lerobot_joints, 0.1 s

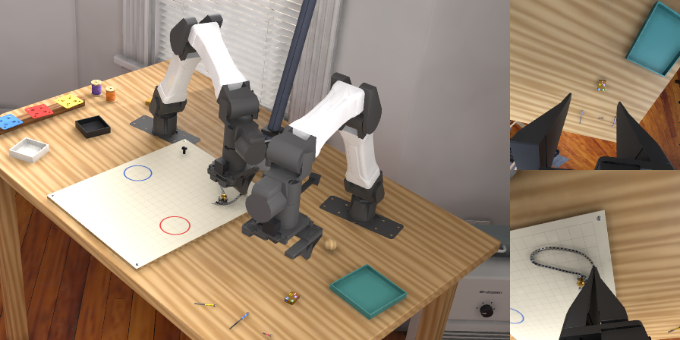R joints 61 29 85 66 91 73, 209 57 39, 2 0 -100, 20 98 0, 1. L joints 2 26 73 82 91 -3, 399 296 110, -2 2 -100, 8 100 2, 75. Camera 1566 871 1131, -72 -42 -55, -55 83 8
{"right_j1.pos": 61.5, "right_j2.pos": 28.8, "right_j3.pos": 84.8, "right_j4.pos": 66.0, "right_j5.pos": 90.8, "right_j6.pos": 73.1, "right_grip.pos": 2, "left_j1.pos": 1.6, "left_j2.pos": 26.0, "left_j3.pos": 73.3, "left_j4.pos": 81.7, "left_j5.pos": 91.2, "left_j6.pos": -2.8, "left_grip.pos": 100}

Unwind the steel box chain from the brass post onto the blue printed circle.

{"right_j1.pos": 61.5, "right_j2.pos": 23.2, "right_j3.pos": 83.4, "right_j4.pos": 67.8, "right_j5.pos": 90.9, "right_j6.pos": 73.1, "right_grip.pos": 0, "left_j1.pos": 1.6, "left_j2.pos": 26.0, "left_j3.pos": 73.3, "left_j4.pos": 81.7, "left_j5.pos": 91.2, "left_j6.pos": -2.8, "left_grip.pos": 100}
